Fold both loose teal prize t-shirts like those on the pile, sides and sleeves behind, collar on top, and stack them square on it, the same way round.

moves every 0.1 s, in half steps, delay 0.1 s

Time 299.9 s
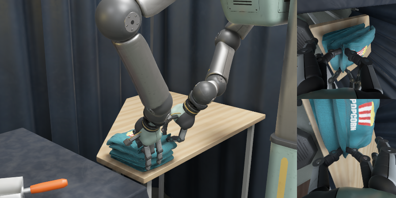C517 R520630560451578538444438555003t500483642i523578645m500503646r477578645e580552613 L496630537478575563443438554002t500502644i523423645m500482644r477422645e485518451

R509504495502500501500 L509504493502500501500
Rm500463471
hold
hold
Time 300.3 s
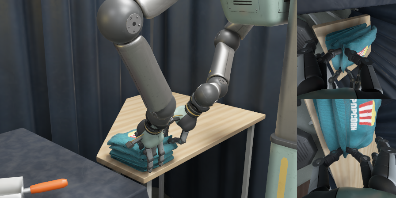C517 R520631559451578539444438555003t500483642i523578645m500503646r477578645e580553612 L497631536478574563443437554002t500502644i523423645m500482644r477422645e486519451

hold
R504498500
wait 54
Rt500522490m500463472 L502496501m500534482
R502496501t500516494i500507497m500474482r500506497 L502494501t500486491i500493497m500527489r500493497
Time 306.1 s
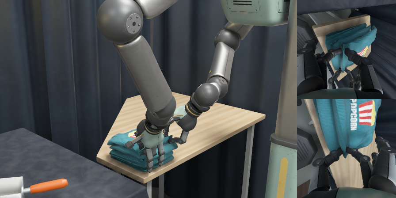C517 R521631559451578539444438555003t500483642i523578645m500503646r477578645e580553613 L497631536478574563443437554002t500502644i523423645m500482644r477422645e486519450

Rt500504500i500514492m500498495r500514492 Lt500505498i500486492m500511498r500486492
Rt500496502i500519489m500516500r500518490 Lt500519501i500479487m500498502r500481489
R503498499t500494502i500514491m500518500r500519487 Lt500520501m500495503r500486491
Rt500493502i500512491m500519501 L504498500t500519501i500489492m500493503r500488491
